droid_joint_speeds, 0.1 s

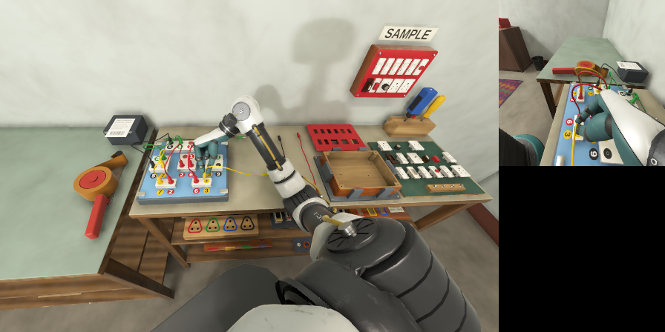R joints 29 28 110 78 -102 2, 462 -189 111, -35 40 -85, 75 66 0, 0, tips 14 36 126, 18 51 125, 7 45 66, -10 41 59, -22 41 53. Torso joints 284. Base. Head -38 46. Camera 95 -53 578, 48 -42 -77, -61 -79 5

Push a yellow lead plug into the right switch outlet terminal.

[0.02, -0.01, -0.01, 0.00, -0.01, 0.00, 1.00, 0.000, 0.000, 0.000, 0.000, 0.000, 0.000, 0.000, 0.000, 0.000, 0.000, 0.000, 0.000, 0.000, 0.000, 0.000, 0.000, 0.000, 0.000, 0.00, 0.00, 0.00]
